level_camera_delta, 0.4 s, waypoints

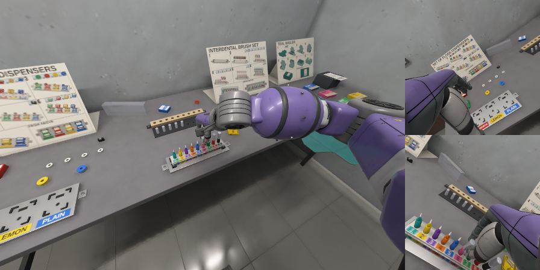R 3 355 343, -4 100 5, -42 -7 91, 4, tips 16 33 125, 16 59 126, 7 45 63, -10 43 55. L -439 119 6, 0 100 0, 43 0 -90, 96, tips 15 12 123, 21 -106 124, 4 -106 125, -13 -107 122. Base. Head -25 45. Camera 441, 0 70 71, 100 0 0

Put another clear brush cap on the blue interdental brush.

R480460540500500500510t500493499i499508499m500499506r500497507 L500500500 B500500500 E505499
